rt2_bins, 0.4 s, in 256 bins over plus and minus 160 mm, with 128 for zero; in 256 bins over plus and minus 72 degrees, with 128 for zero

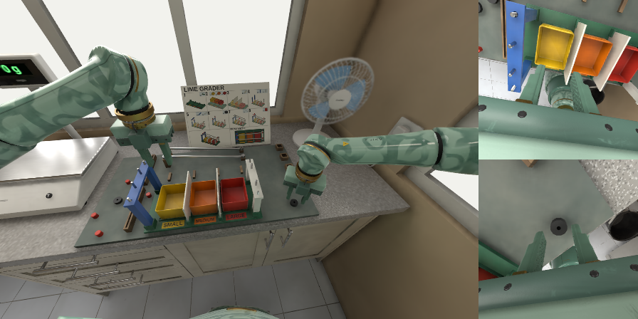R 439 -178 57, 0 0 -100, -34 -94 0, 38. L 423 230 233, 0 0 -100, 18 -98 0, 38. Base. Camera 127 4 532, 72 3 -69, 4 -100 0

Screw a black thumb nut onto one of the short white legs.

0 128 128 111 128 128 128 166 128 128 128 128 128 128 167 128 128 128
